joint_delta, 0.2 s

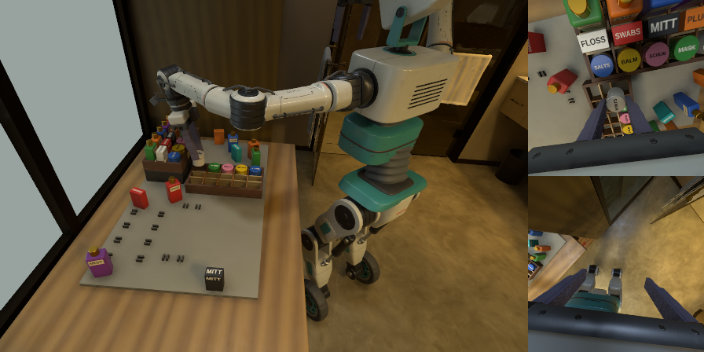R joints 152 20 -113 86 -34 99 -122, 362 -87 442, 0 0 -100, 0 -100 0, 128. L joints 72 90 -72 77 98 -100 38, 320 597 125, -14 -17 -98, 77 -63 0, 41. Torso joints 354. Base. Camera -470 880 664, 64 -47 -61, -55 -83 6

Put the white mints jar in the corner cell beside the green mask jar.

L484488490500509532538497 B500500500
